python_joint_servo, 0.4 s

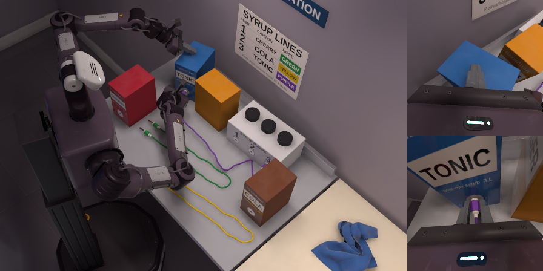R joints 53 -5 -81 76 -18 -46 -96, 502 290 57, 56 57 -59, 58 -79 -21, 19. L joints 102 90 -101 109 -39 2 -92, 576 367 215, 73 -29 -61, -38 -92 -1, 0. Torso joints 698. Base. Camera 20 -1035 1704, 24 53 -81, 93 -38 2
right.servo_j([0.924, -0.089, -1.419, 1.334, -0.306, -0.804, -1.671])
right.gripper.move(0.019)
left.servo_j([1.789, 1.564, -1.755, 1.908, -0.689, 0.038, -1.600])
left.gripper.move(0.000)
torso.move(0.698)
base.move(0.000, 0.000, 0.000)

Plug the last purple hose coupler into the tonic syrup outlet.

right.servo_j([0.922, -0.068, -1.431, 1.375, -0.295, -0.815, -1.669])
right.gripper.move(0.000)
left.servo_j([1.781, 1.556, -1.767, 1.905, -0.706, 0.033, -1.598])
left.gripper.move(0.001)
base.move(0.001, 0.000, 0.000)
